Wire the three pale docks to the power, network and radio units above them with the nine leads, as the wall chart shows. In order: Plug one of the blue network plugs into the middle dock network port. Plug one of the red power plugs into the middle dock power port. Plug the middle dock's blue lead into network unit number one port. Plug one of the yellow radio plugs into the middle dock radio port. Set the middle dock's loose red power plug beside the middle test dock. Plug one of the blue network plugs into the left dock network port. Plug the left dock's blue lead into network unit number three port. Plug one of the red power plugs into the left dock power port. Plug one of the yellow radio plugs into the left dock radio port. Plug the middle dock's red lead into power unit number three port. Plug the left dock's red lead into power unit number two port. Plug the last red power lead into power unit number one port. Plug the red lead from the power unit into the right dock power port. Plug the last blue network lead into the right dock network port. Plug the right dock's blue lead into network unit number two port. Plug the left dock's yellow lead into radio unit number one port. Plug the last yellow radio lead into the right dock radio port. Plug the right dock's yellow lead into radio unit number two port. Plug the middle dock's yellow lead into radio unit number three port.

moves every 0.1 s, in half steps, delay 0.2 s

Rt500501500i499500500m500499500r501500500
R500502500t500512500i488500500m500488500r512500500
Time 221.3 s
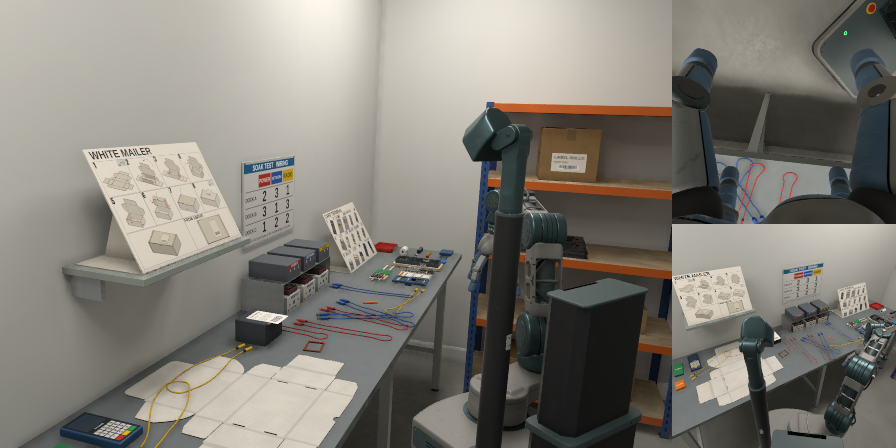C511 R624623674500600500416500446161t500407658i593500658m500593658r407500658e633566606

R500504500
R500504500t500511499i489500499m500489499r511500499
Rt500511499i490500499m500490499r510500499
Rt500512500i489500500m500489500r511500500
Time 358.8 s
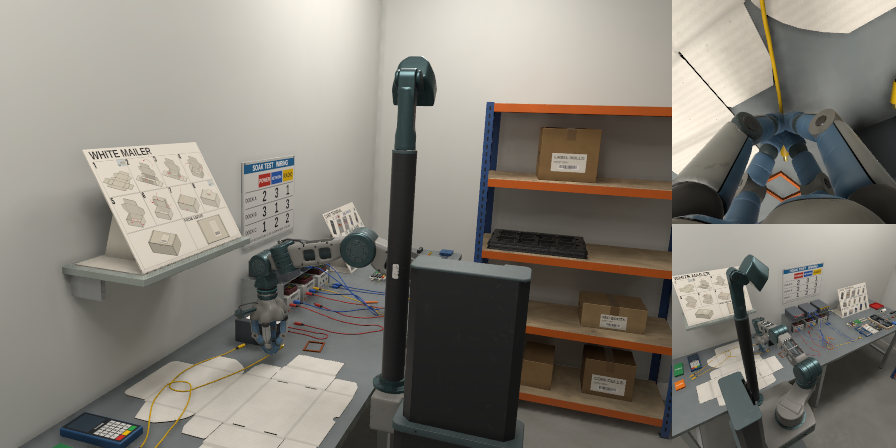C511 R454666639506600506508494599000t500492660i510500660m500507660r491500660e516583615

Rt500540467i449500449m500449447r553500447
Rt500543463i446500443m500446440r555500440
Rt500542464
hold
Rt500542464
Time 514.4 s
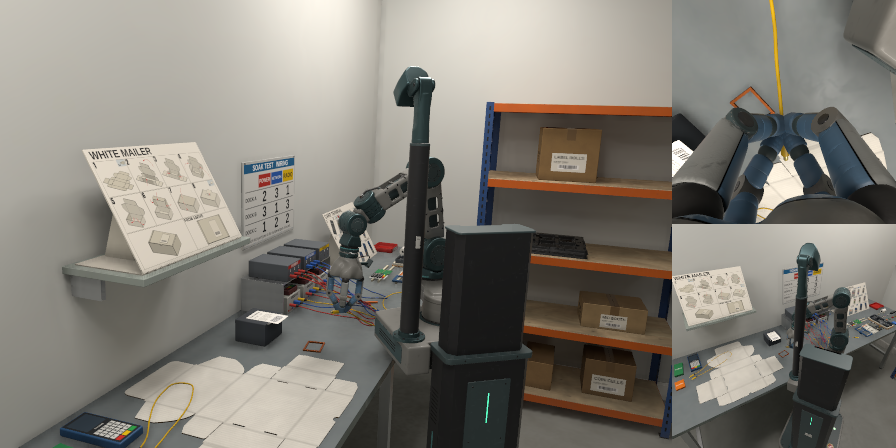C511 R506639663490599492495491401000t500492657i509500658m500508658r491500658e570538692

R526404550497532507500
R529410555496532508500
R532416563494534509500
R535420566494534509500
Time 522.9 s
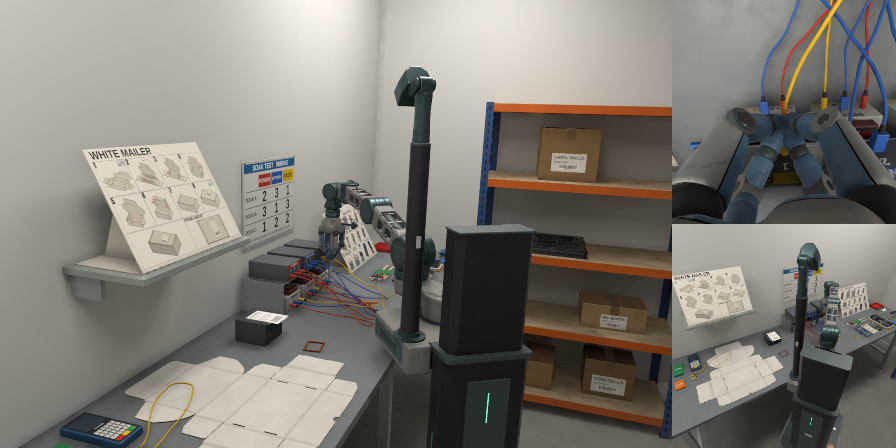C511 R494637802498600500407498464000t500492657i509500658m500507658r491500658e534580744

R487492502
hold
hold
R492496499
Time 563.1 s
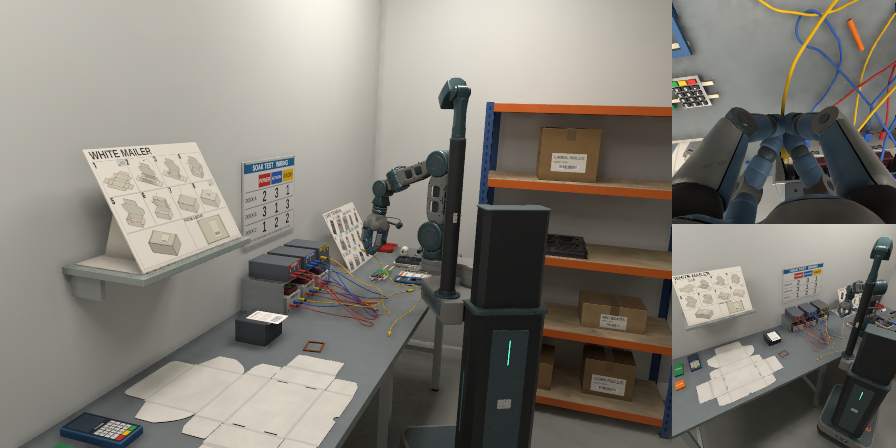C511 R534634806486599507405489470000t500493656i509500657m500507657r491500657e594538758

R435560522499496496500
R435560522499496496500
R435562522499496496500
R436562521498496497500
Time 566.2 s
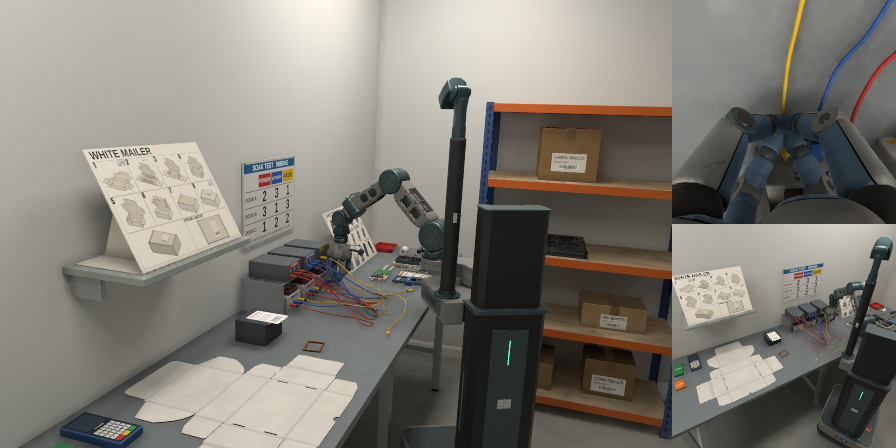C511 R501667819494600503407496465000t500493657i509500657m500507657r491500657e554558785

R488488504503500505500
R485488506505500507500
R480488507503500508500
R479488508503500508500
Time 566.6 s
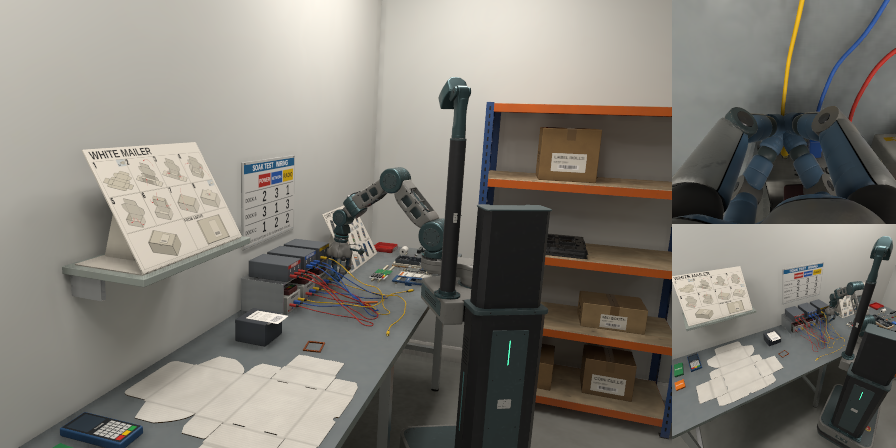C511 R501666819493600503406494465000t500493656i509500657m500507657r491500657e554557785

hold
hold
hold
R497494500
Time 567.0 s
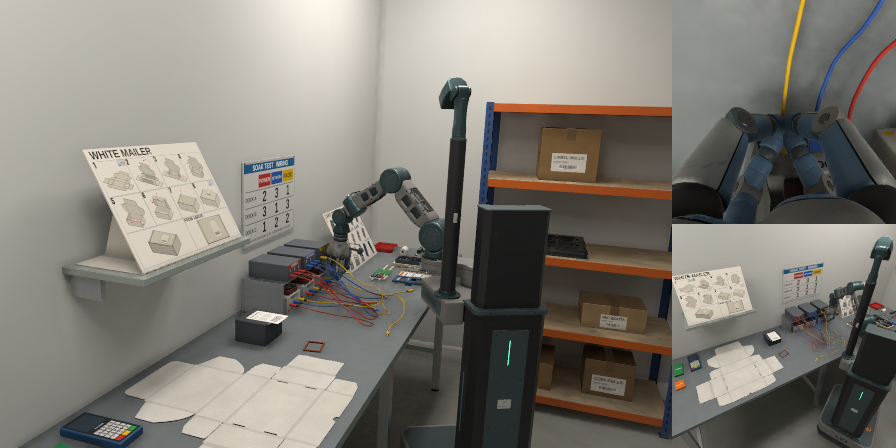C511 R500665819491600504406493465000t500493656i509500657m500507657r491500657e554557785

R506496498
R508498497
hold
hold
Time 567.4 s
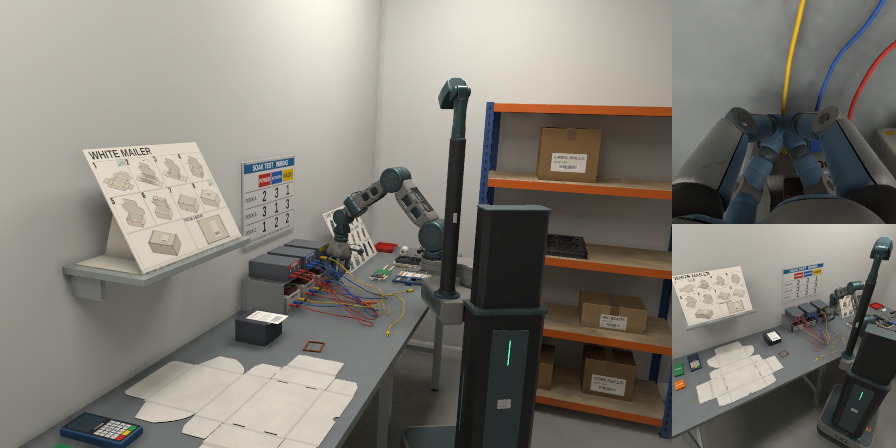C511 R500665819490599505407492465000t500493656i509500657m500507658r491500657e555556784

hold
Rt500532474i454500455m500454454r547500455
Rt500517488i471500478m500472477r529500478
Rt500497499i498500496m500500496r502500496
Rt500489501i509500500m500511500r491500500
Rt500489501r490500500
Rr493500501
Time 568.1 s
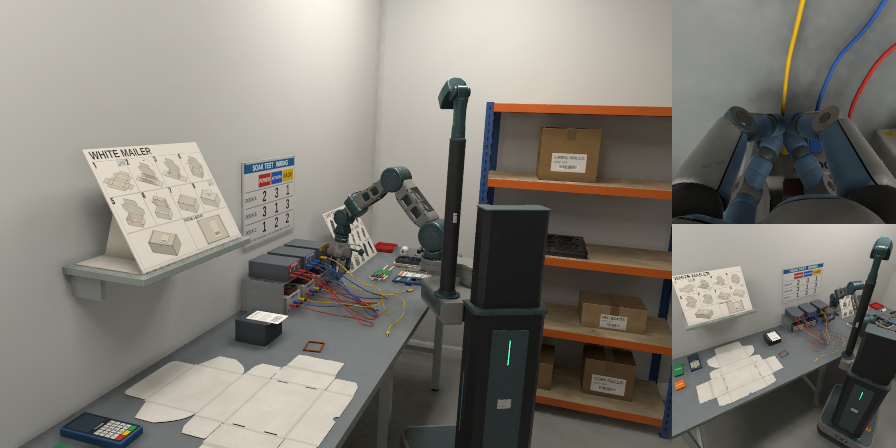C511 R500665819489599505407492465000t500491656i511500657m500509657r490500657e555556784

Rt500498501r497500501
hold
R504490499t500501500
R514476495r501500500
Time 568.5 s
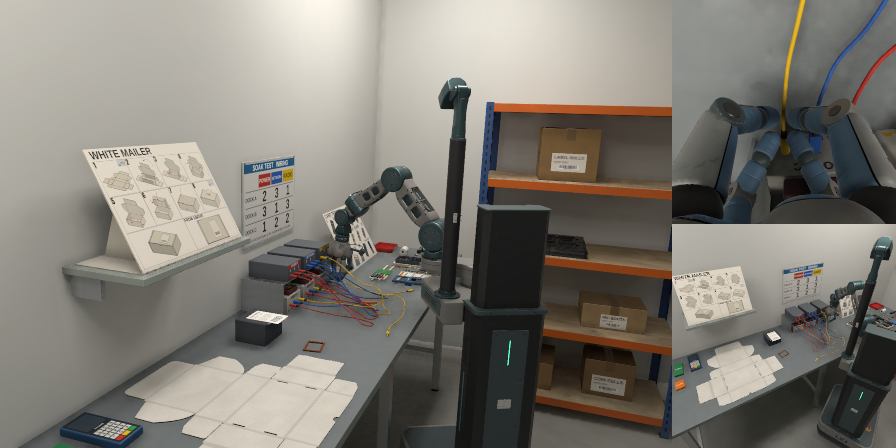C511 R501665819489599505407492465019t500480657i518500657m500518658r481500657e556556784

R517460493500496500500
R514448492501490502500
R511434492501482502500e533470474
R509416489500474503500
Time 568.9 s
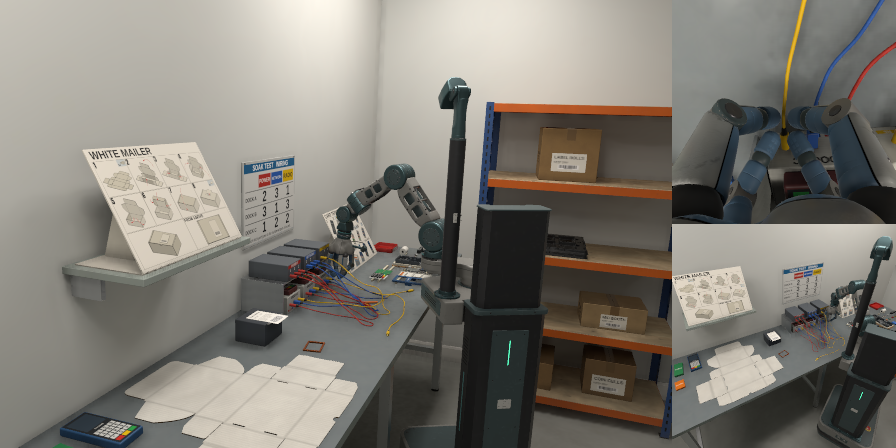C511 R503660818489599505407491464018t500482657i519500657m500519658r481500658e559553782

R513412466500464503500
R525426438501456504500
R535452407501454504500
R538478387501456504500
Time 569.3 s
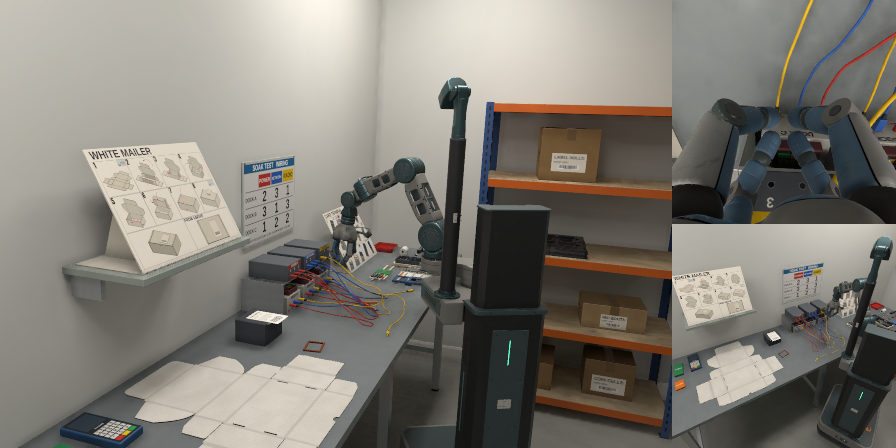C511 R505644814485599504416490447018t500482657i519500657m500519658r482500658e568545776

R541496381498458504500
R544502378498458504500
R544502378498458504500e559490441
R544500378498458504500e557496445
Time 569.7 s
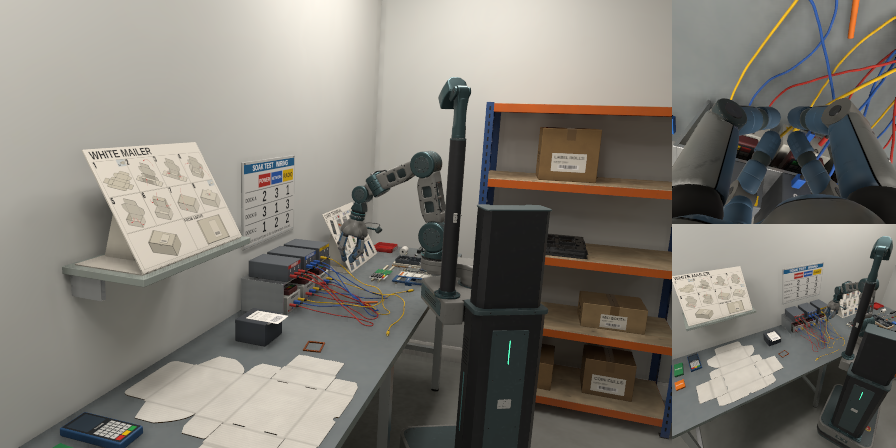C511 R513637792481598499438487423018t500482657i519500657m500519658r482500658e581539763

R542500380497458502500e557500452
R543500381497458502500
R537500400497466502500
R524500437496478501500
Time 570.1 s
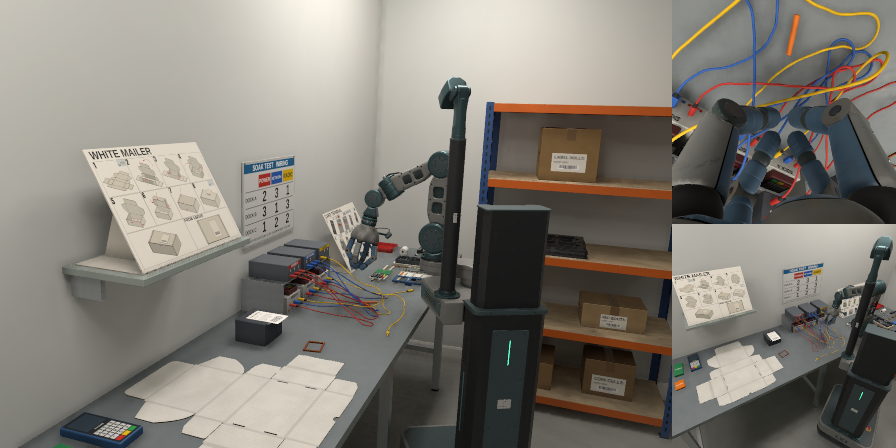C511 R522638766479597492464485408018t500482657i519500657m500519658r482500658e595538752

R512500465497486500500
R509502474497490500500
R509500471498490501500
R508500473498490501500e510502510
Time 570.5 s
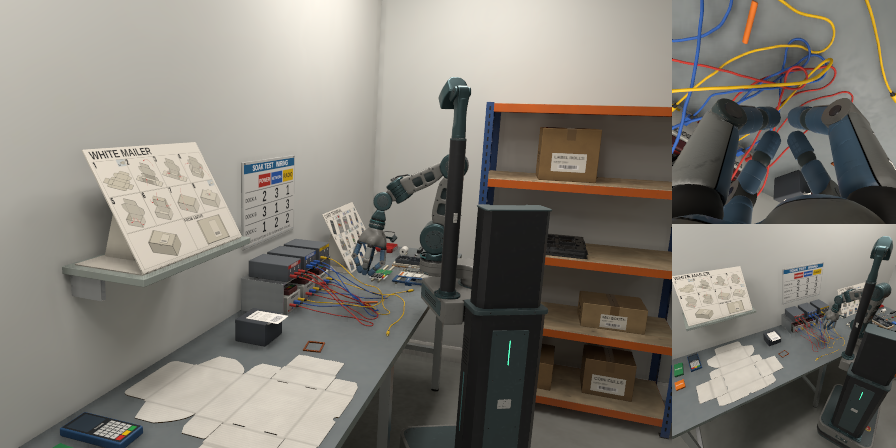C511 R528638750479597487483483403018t500482657i519500657m500519658r482500658e602539747

R509500474500492500500e511500546
R510500476500492500500e511500561
R512498472498490501500e510500545
R519500447497482502500e506500540
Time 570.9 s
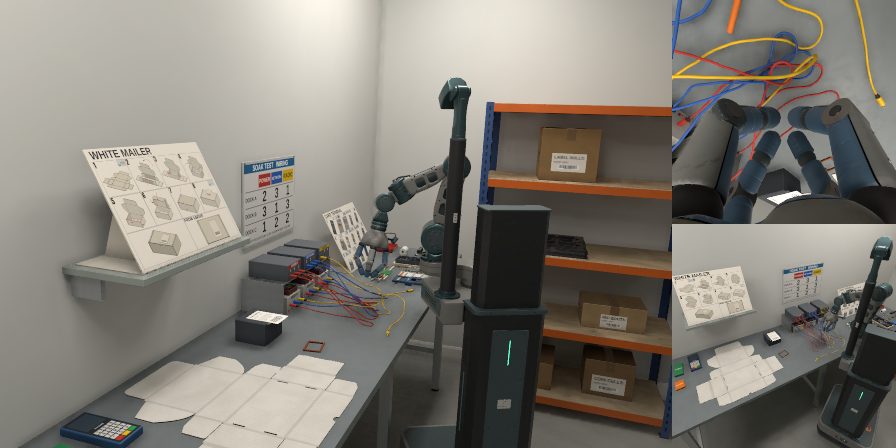C511 R529638744480597485489483402018t500482657i519500657m500519658r482500658e605539751

R528500422497472502500e503500542
R534500405497466502500e494500533
R539500392495462503500e483498522
R540506383494458502500e465494513
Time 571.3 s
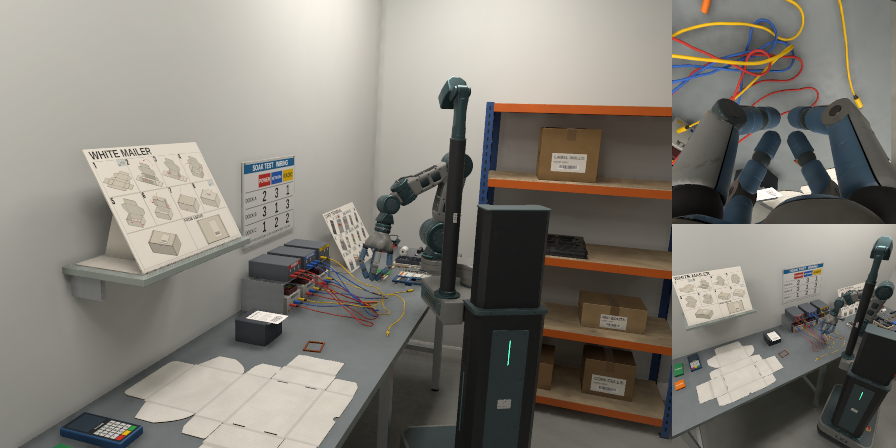C511 R534638733481596482503482402018t500482657i519500657m500519658r482500658e606539761

R541520388494454502500e443492496
R536542401494454502500e429494476
R526564426493456500500e423500461
R515572452493462500500e430510456
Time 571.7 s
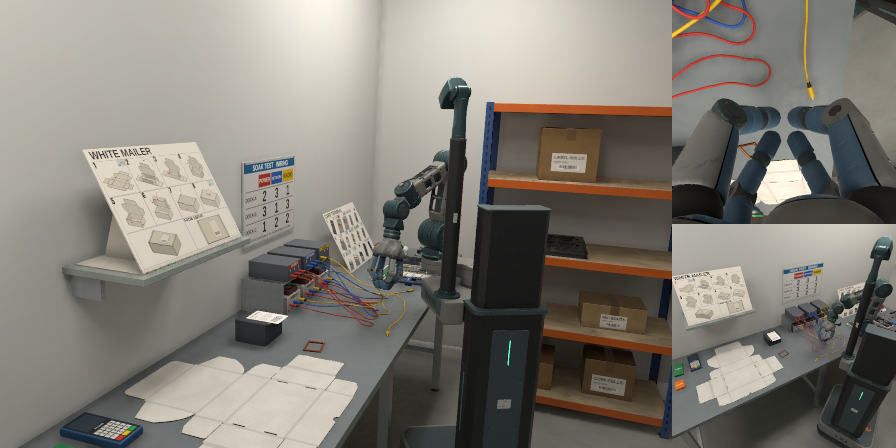C511 R542640710486596474532479408018t500482657i519500657m500519658r482500658e599538763

R507566478494472502500e444516466
R503548490494482502500
R502524499
R498506501498498501500
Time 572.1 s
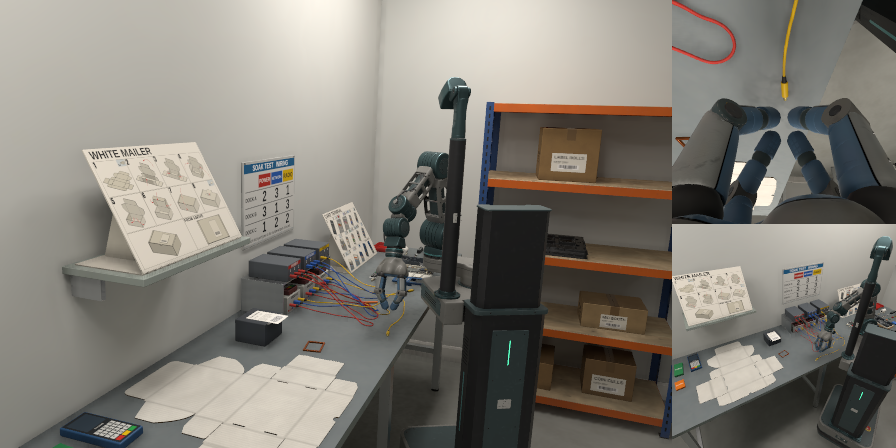C511 R546653698494595468556477420018t500482657i519500657m500519658r482500658e585540754

hold
hold
R499520506513500498500
R500540510525502494500
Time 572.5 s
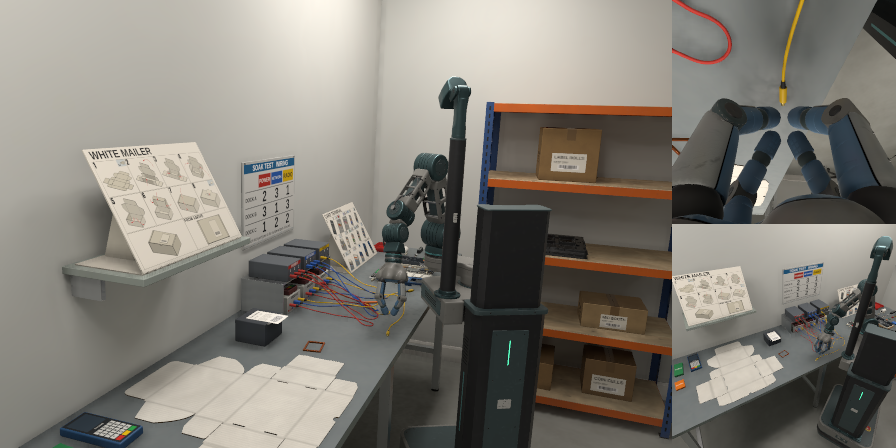C511 R546656697494594466559476423018t500482657i519500657m500519658r482500658e582540753

R500552510533502494500
R501550512531502495500
R503542508522500497500
R501532504512500499500
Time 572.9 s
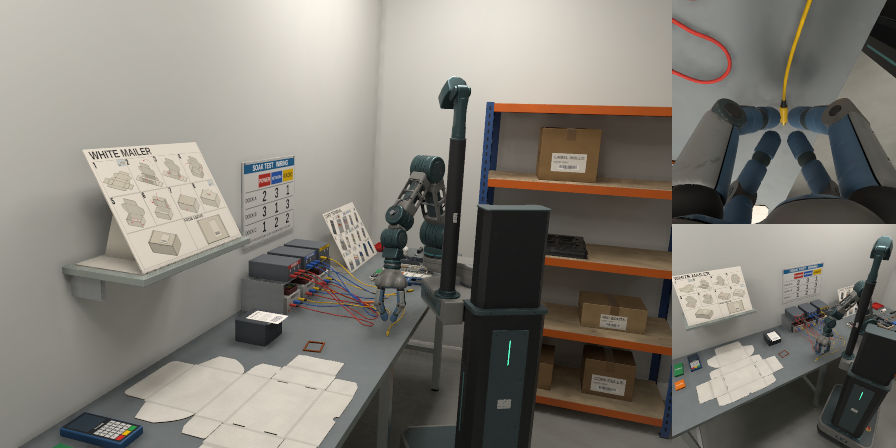C511 R546664700497598481558486420018t500482657i519500657m500519658r482500658e578543745

R500526503
R500522500
R502514499
hold
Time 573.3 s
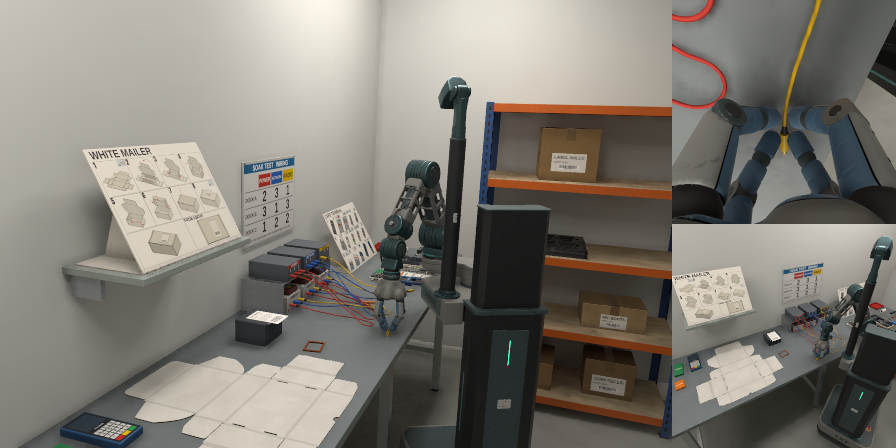C511 R546671701499600491558494418018t500482657i519500657m500519658r482500658e573546737

R502504499500500500500
hold
hold
R502500499t500499501
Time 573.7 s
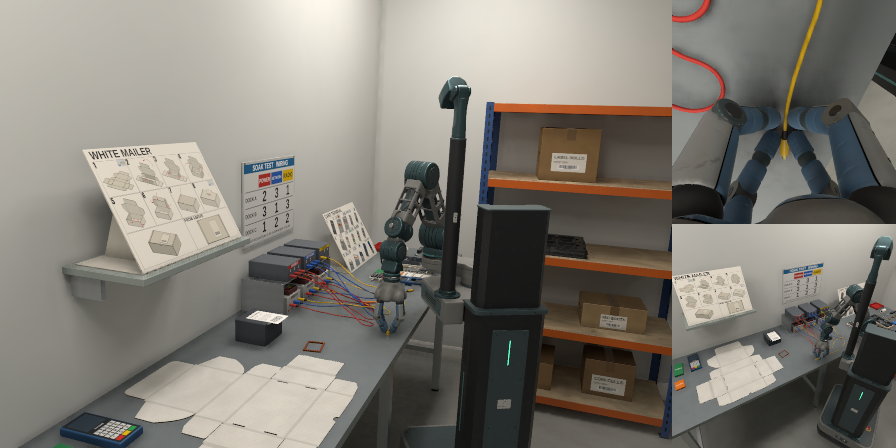C511 R546673701498600492557494418018t500482657i518500657m500519658r482500658e572546736

R502496499t500504501i496500501m500495500r506500500
hold
Rt500506500i495500500m500495500r506500500
Rt500506500i494500500m500494500r506500500
Rt500506500i494500500m500494500r506500500
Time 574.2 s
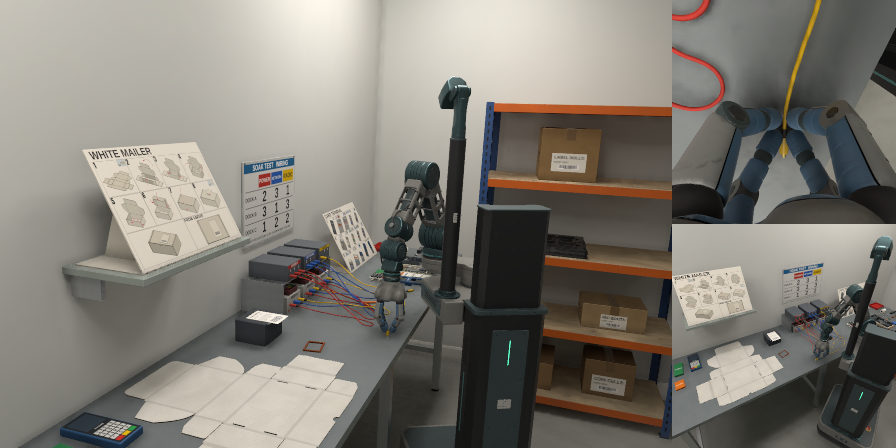C511 R546672701498600492557494418012t500485658i516500658m500515658r486500658e573546736

Rt500507499i494500499m500494499r507500499
Rt500508499i492500499m500493499r508500499
R500500500t500509498i492500498m500492499r509500498
Ri491500498
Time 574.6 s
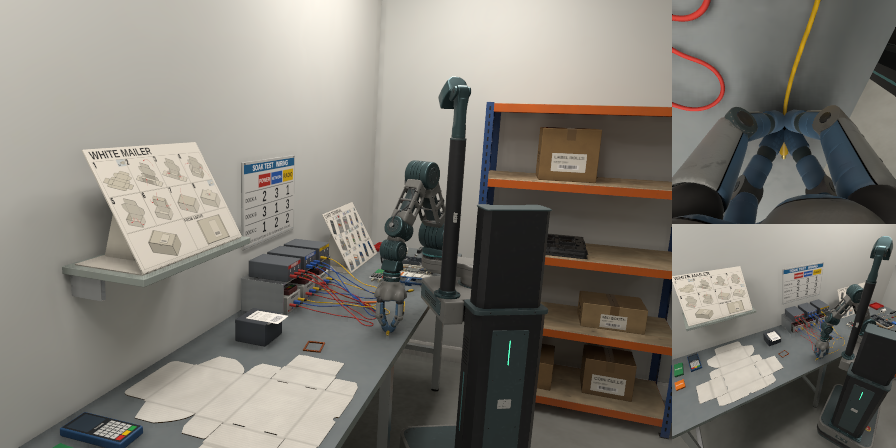C511 R546672701498600491557494418004t500489659i512500659m500511659r489500659e573546736

Ri493500496m500494497r508500496
Rt500523487i471500482m500473482r530500481
Rt500536474i453500460m500455461r548500459
Rt500544462i445500442m500447442r556500440
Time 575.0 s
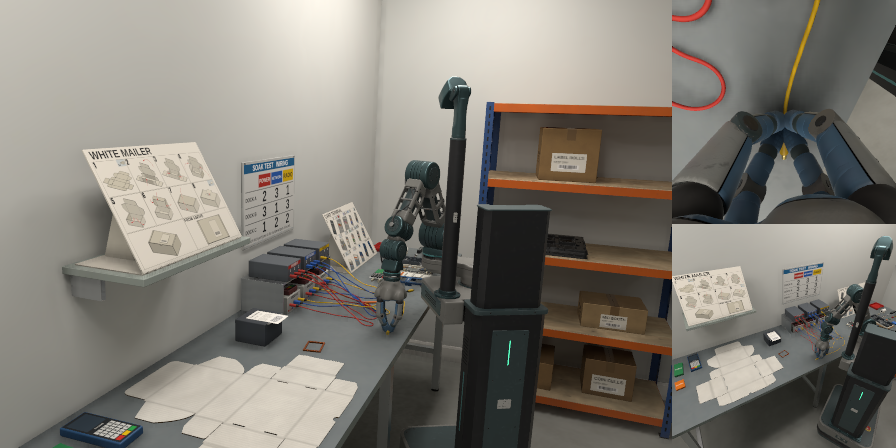C511 R546672701498600491557494418001t500490661i512500661m500510660r490500661e573546736

Rt500543463i446500443m500447443
hold
hold
hold
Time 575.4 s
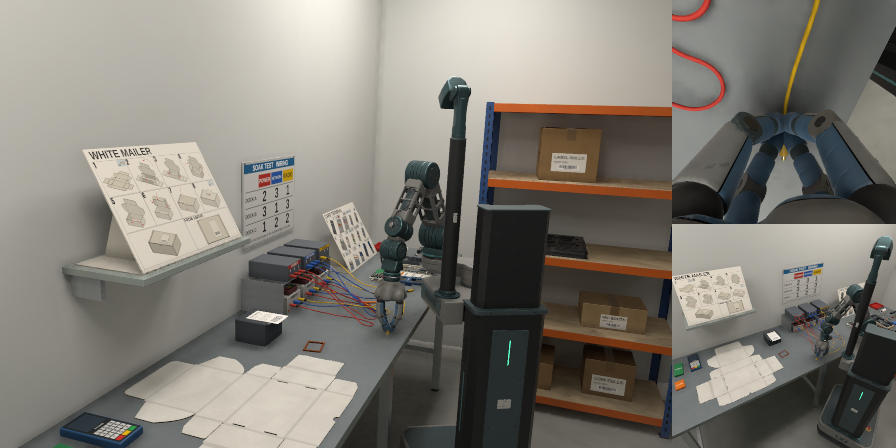C511 R546672701498600491557494418000t500492660i509500659m500509659r491500660e573546736

hold
R501486502
R500472503
R501464504
R501468504
R501480502
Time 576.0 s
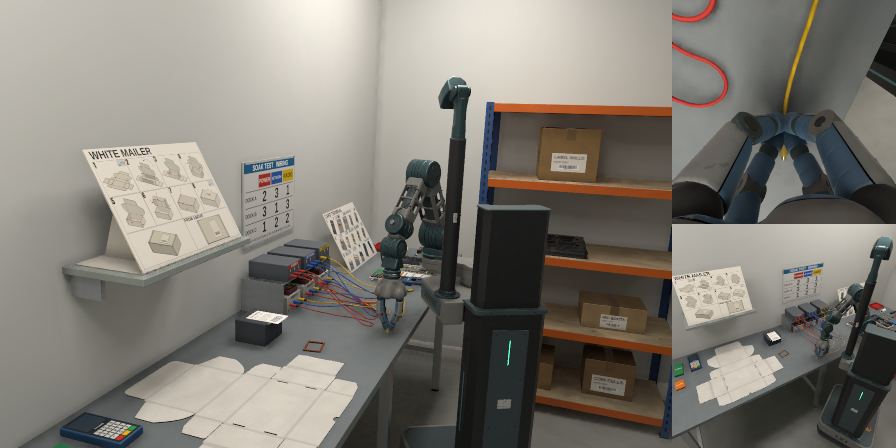C511 R546669701498600491557494418000t500492660i509500659m500509659r491500660e574545738

hold
hold
hold
R502478506500506500500
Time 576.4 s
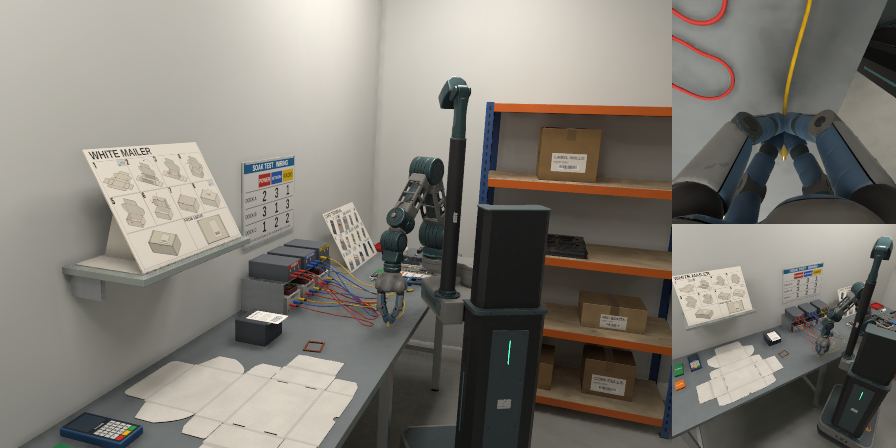C511 R547664702498600491557494418000t500492660i509500659m500509659r491500660e577543741

R504454512497512500500
R504434517496516501500
R503424522496520501500
R505418528496524501500
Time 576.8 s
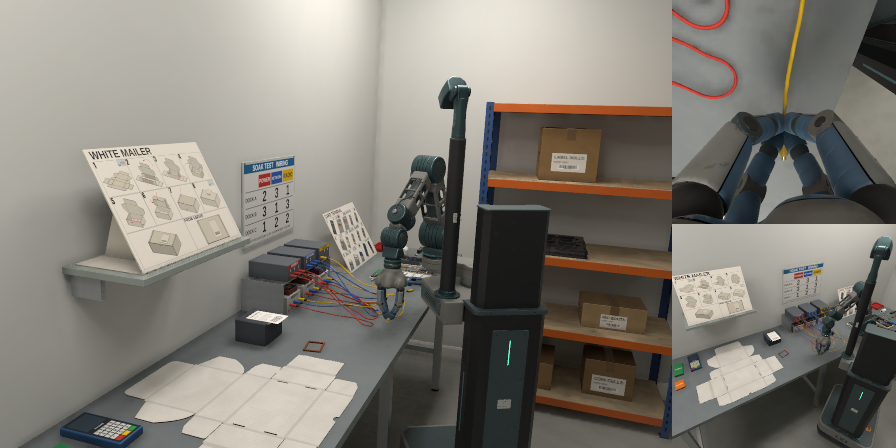C511 R547660703498600491554493416000t500492660i509500659m500509659r491500660e580541745

R507418534496528501500
R507424541497532502500
R508432546497534502500
R510440552496536501500
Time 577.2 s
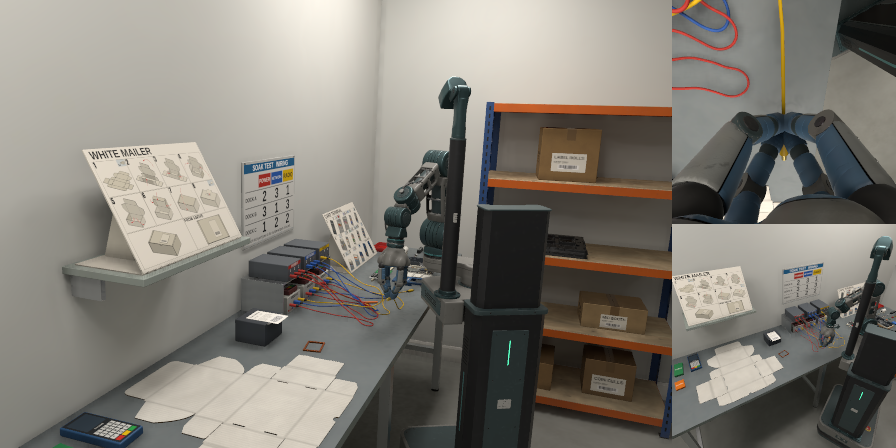C511 R548643709495599488539491408000t500492660i509500659m500509659r491500660e592538760

R509446555497536500500
R509450555498536501500
R508452553498536501500
R509452555498536501500
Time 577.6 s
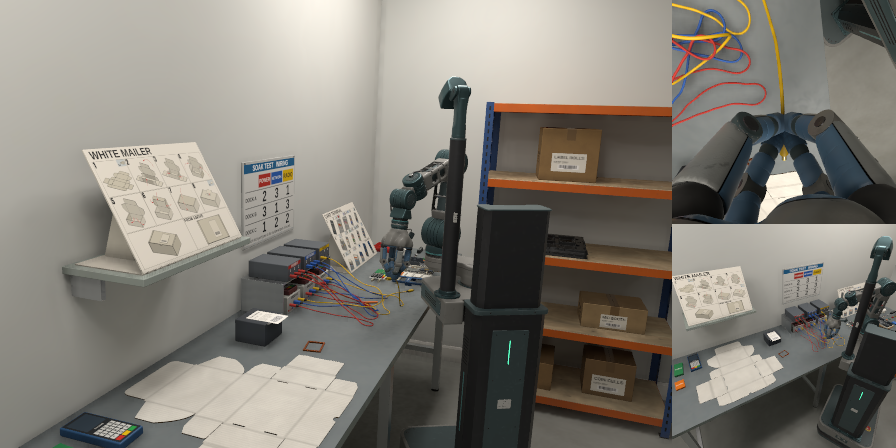C511 R550629719490599487514488402000t500492660i509500659m500509659r491500660e605538773

R508454556498536501500
R509454557500534503500
R507456559500534503500
R507458561498536504500
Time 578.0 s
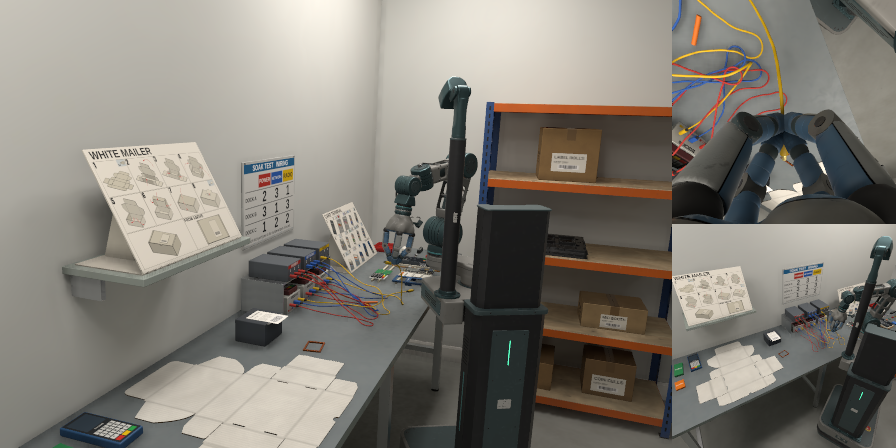C511 R551619731485598488488486402000t500492660i509500659m500509659r491500660e617541783

R503458564498536504500
R505460565501536504500
R504462568501536504500
R501464570499534506500
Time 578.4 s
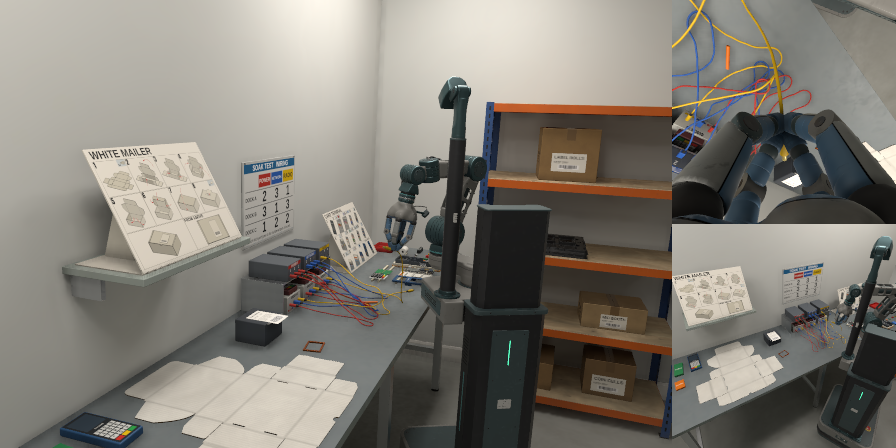C511 R553610744479597491464484408000t500492660i509500659m500509659r491500660e627544789

R500466573499534506500
R499466574500536507500
R498468577502536506500
R492474579503536508500
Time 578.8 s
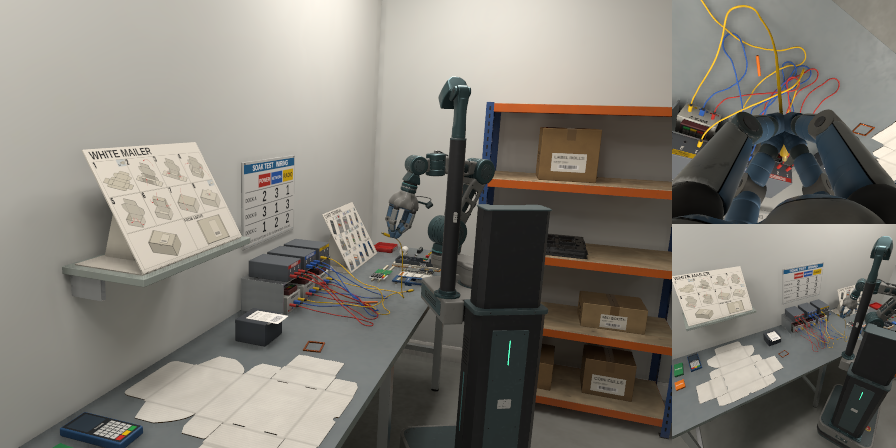C511 R553602759474596495443481420000t500492660i509500659m500508659r491500660e635547791

R484480582503536508500
R468492584503534508500
R452506585504530509500
R437524577504524509500
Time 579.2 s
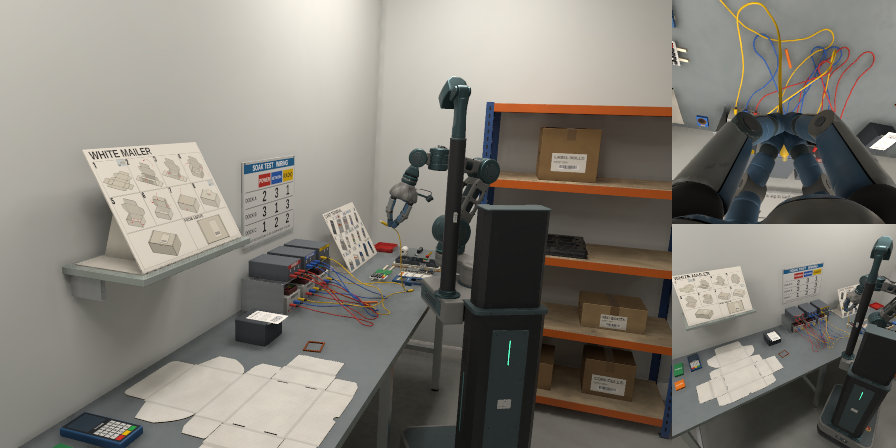C511 R552596776469595503425477438000t500492660i509500659m500508659r491500660e640546790

R426540565503516508500
R418550553501510504500
R417554546501506502500
R424554539499504496500
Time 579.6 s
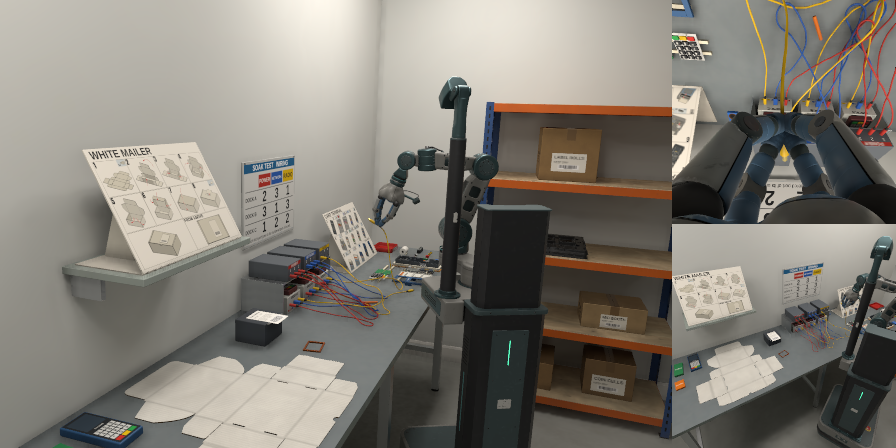C511 R540600792466593511416475452000t500492660i509500659m500508659r491500660e634541780

R431552531496502491500
R437552525493502483500
R438554524492502479500
R439554521492500474500t500540466i449500447m500449447r554500444
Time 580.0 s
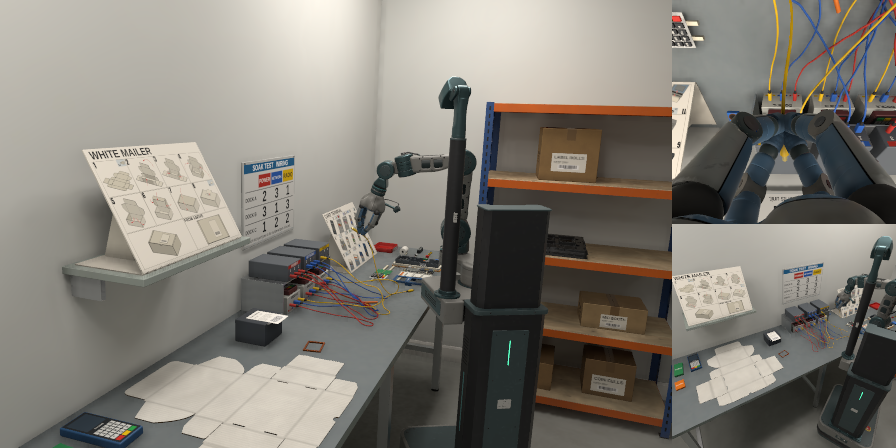C511 R524611800470595511413477456000t500492660i509500659m500508659r491500660e614537780

R442556522489500471500t500536472i453500457m500453457r549500455
R442556522489500471500t500535474i455500460m500455460r547500458
R443556520490500473500r548500458
R456548517495500479500t500538470i451500453m500451453r551500451
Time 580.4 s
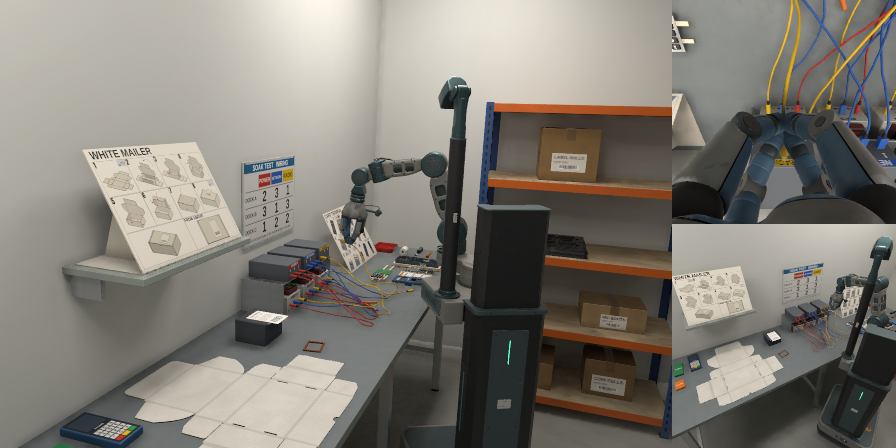C511 R512623805489599504410492458000t500492660i509500659m500509659r491500660e587542784

R465540513496500488500t500541466i448500447m500448447r554500444
R473532510498500494500t500542464i447500443m500447443r555500440
R479528508
R488516504
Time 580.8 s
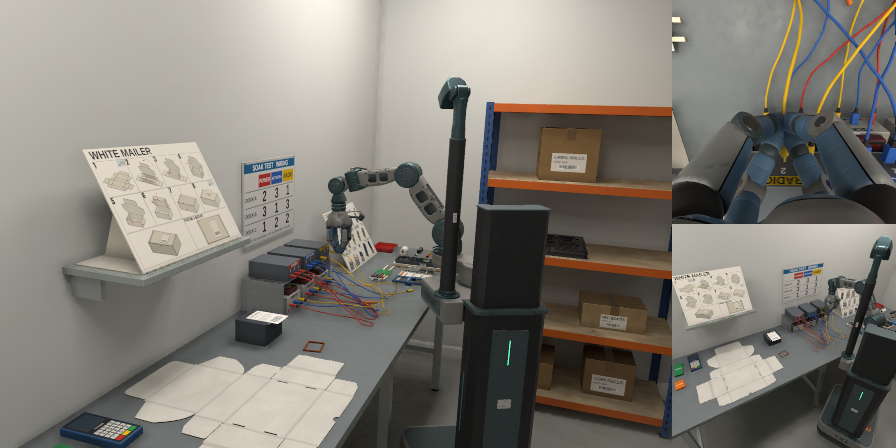C511 R502633809506600498410504458000t500492660i509500659m500509659r491500660e566553788

hold
hold
hold
hold
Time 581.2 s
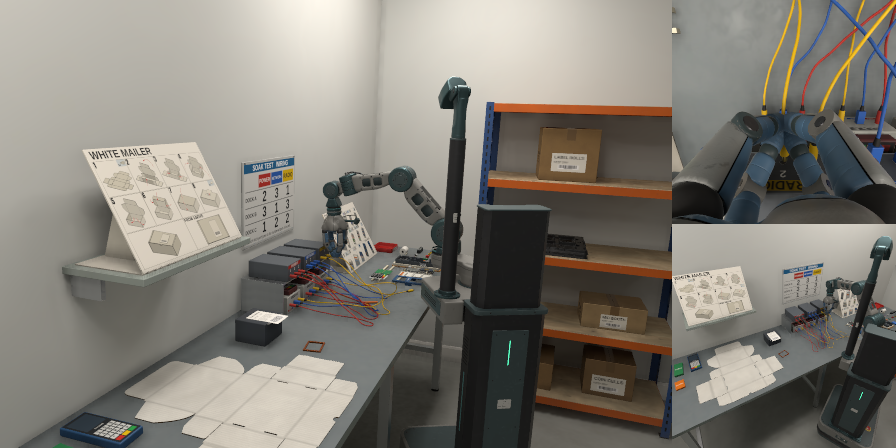C511 R500637810507600498410505458000t500492660i509500659m500508659r491500660e562556789

hold
hold
R500500500
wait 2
R498502501500502500500
R494506502500506500500
R492506503500506500500
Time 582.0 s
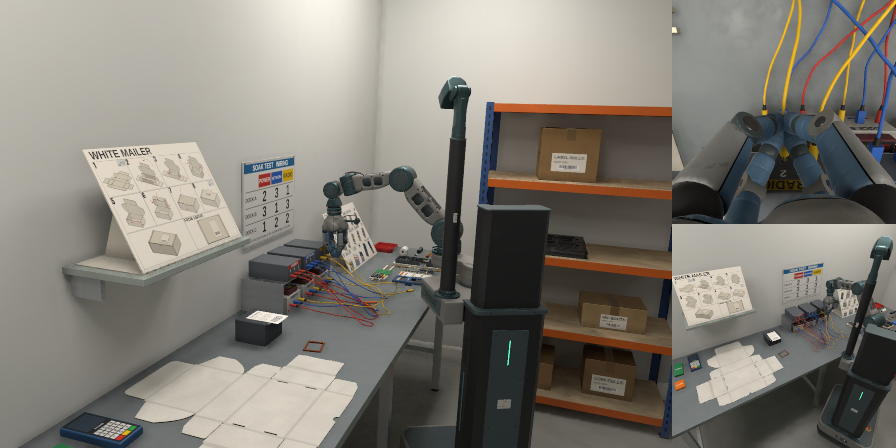C511 R499637810507600498410505458000t500492660i509500659m500508659r491500660e562556789

R492504503
R492500503
R492498503
hold
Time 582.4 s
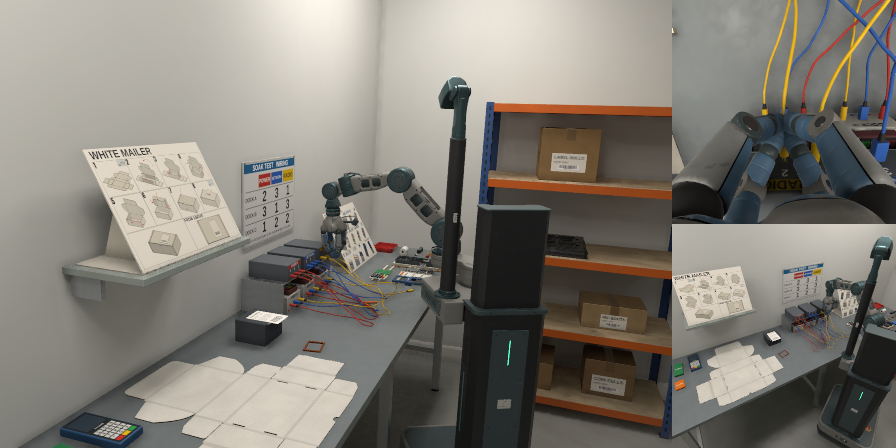C511 R498638810507600497408505461000t500492660i509500659m500508659r491500660e561557789

hold
R496498501
hold
hold
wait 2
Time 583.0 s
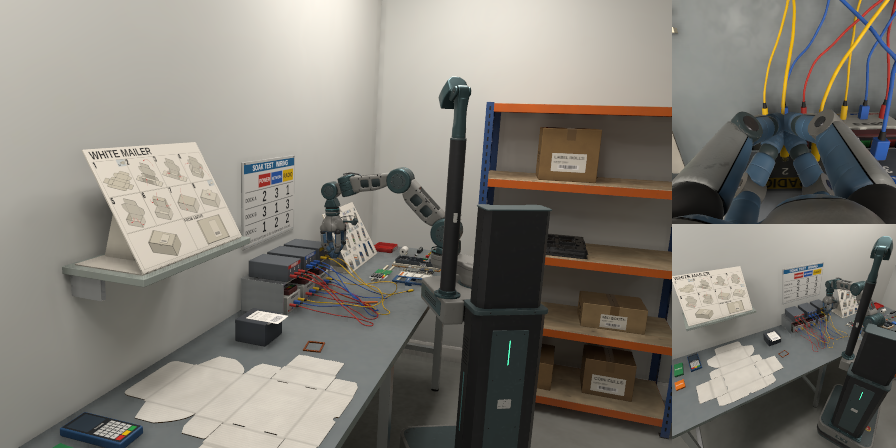C511 R498638811507600497408506461000t500492660i509500659m500508659r491500660e560558790

R494496502501500504500
R490496503503500508500
R488494504504500509500
R485494503505500511500
R483494504505500514500
R482494505505500514500
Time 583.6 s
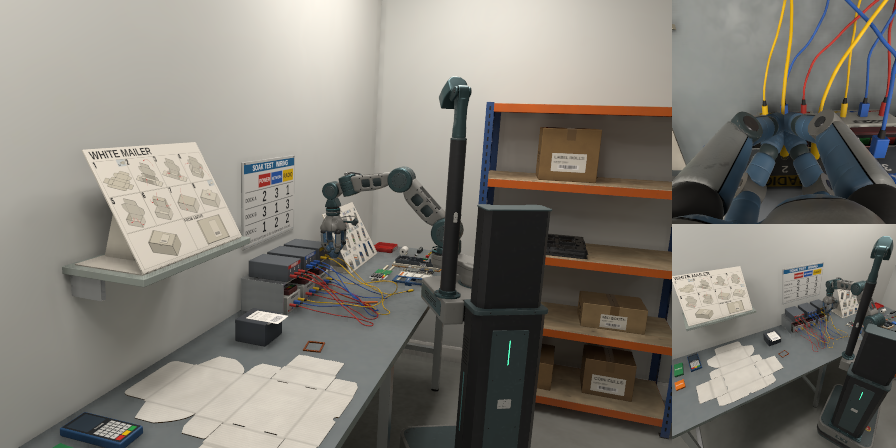C511 R498637811505600498408504461000t500492660i509500659m500508659r491500660e561557789

R486494505
R486494505503500508500
hold
hold
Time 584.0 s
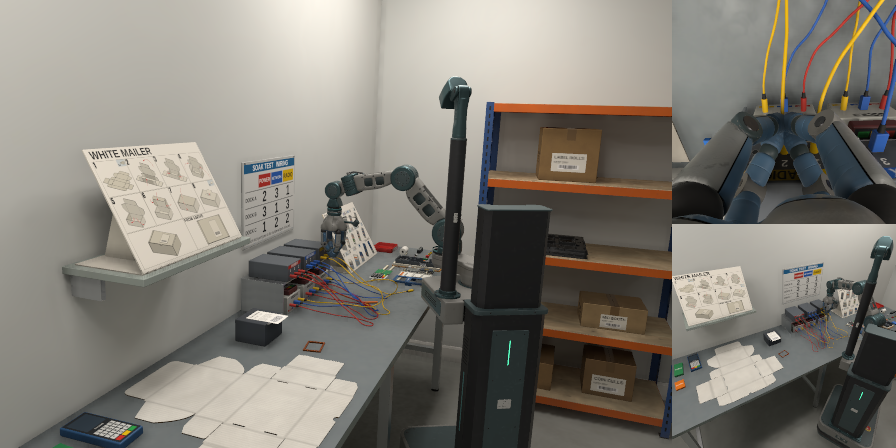C511 R497637811499600501408500461000t500492660i509500659m500508659r491500660e563555789

R496496501
R506498498
R508498497
hold
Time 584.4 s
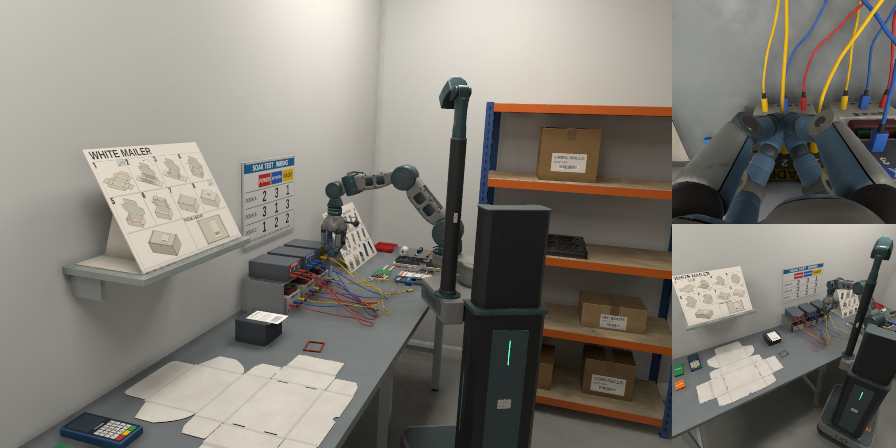C511 R497637811498600501408499461000t500492660i509500659m500508659r491500660e564554789

hold
hold
hold
Rt500538468i450500450m500451450r552500447
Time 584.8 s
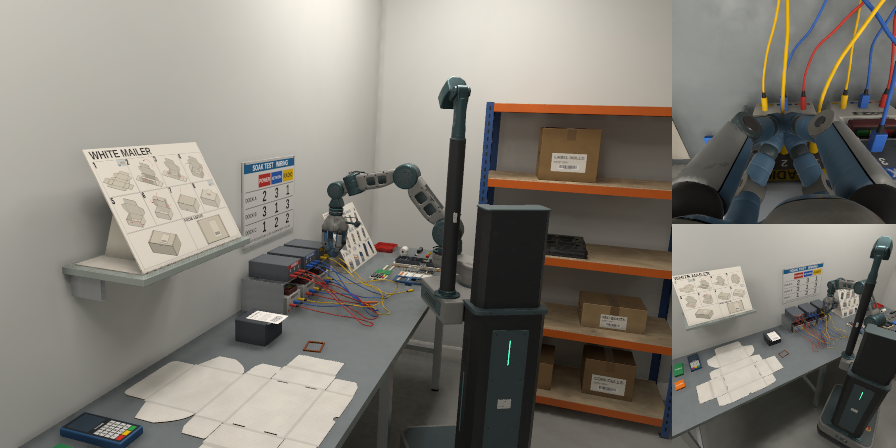C511 R497637811496600502408497461000t500492660i509500659m500508659r491500660e566553789

Rt500520483i469500474m500470474r532500473
Rt500497496i498500494m500498494r503500493
Rt500490498i509500498m500510498r491500497
Rt500489500m500509500r490500499
Rt500493501i506500501
Rr497500501
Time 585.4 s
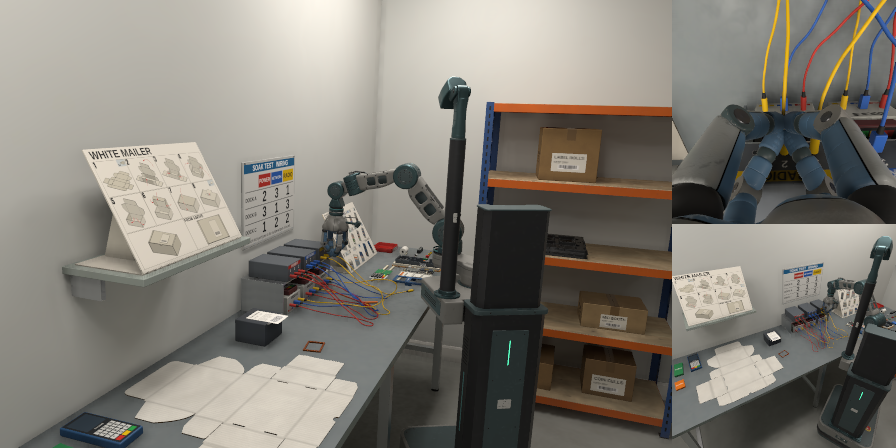C511 R497637811496600502408497461005t500488657i512500657m500511656r488500657e566553789

R500500500t500501500
R506492498t500501500
R515476494
R530470494500508500500
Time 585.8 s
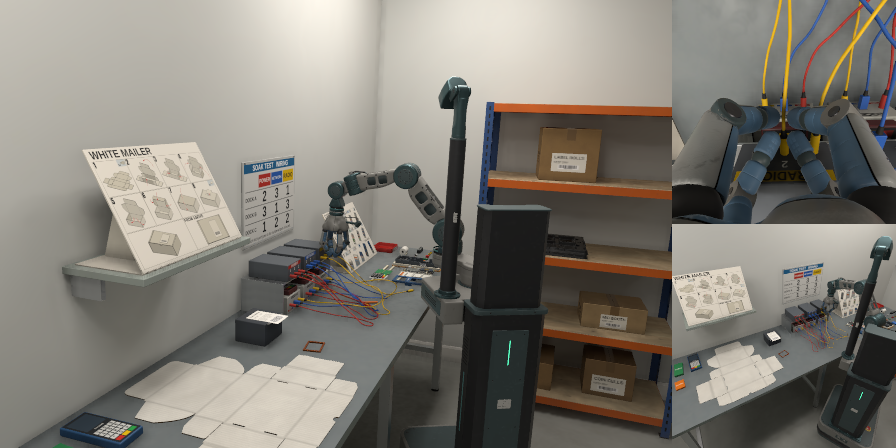C511 R498637811497600502408497461018t500481657i518500658m500518657r481500658e566553788

R548478495501522502500
R563490499502536503500
R573496500503546505500
R579500501503550505500
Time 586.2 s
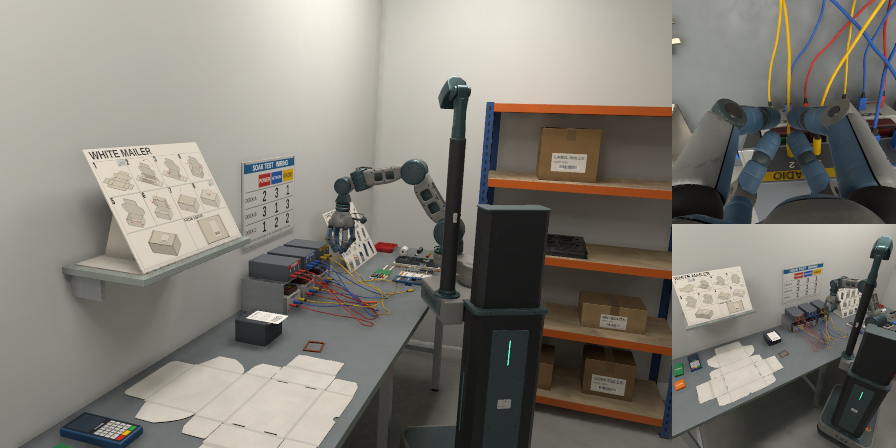C511 R505632810495600503404496471018t500482657i518500658m500518658r481500658e573549787

R579502501503550505500
R579502501505552504500
R579502501505552504500
R578502499505550504500
